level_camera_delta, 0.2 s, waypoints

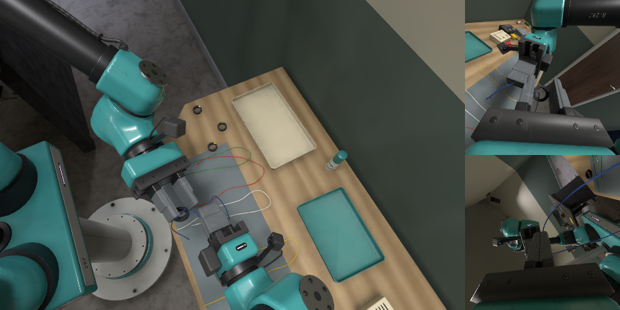R -46 459 73, -49 15 86, -27 91 -31, 0. L -90 422 77, 57 19 -80, -69 -43 -59, 28. Camera 686, -1 93 37, 100 1 0

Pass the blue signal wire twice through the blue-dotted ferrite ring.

R495505505500500500500 L498500500504500495473
